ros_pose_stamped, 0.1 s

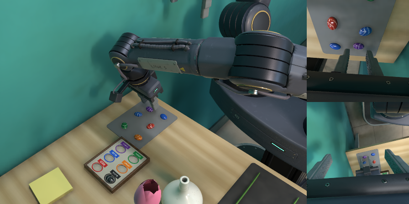R 190 -300 1022, 0 0 -100, 0 100 0, 110. L 344 -272 773, -32 -5 -95, 16 -99 0, 33. Camera 725 245 1366, -45 -58 -68, -79 61 0
right_pose: {position: {x: 0.1896, y: -0.2996, z: 1.0220}, orientation: {x: 0.000, y: -1.000, z: 0.000, w: 0.001}}
right_gripper: {position: 0.1100}
left_pose: {position: {x: 0.3439, y: -0.2719, z: 0.7730}, orientation: {x: 0.983, y: 0.077, z: -0.165, w: 0.014}}
left_gripper: {position: 0.0335}

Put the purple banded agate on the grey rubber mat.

right_pose: {position: {x: 0.1894, y: -0.2995, z: 1.0221}, orientation: {x: 0.000, y: -1.000, z: 0.001, w: 0.000}}
left_pose: {position: {x: 0.3414, y: -0.2581, z: 0.8117}, orientation: {x: 0.992, y: 0.078, z: -0.102, w: 0.010}}
left_gripper: {position: 0.0415}
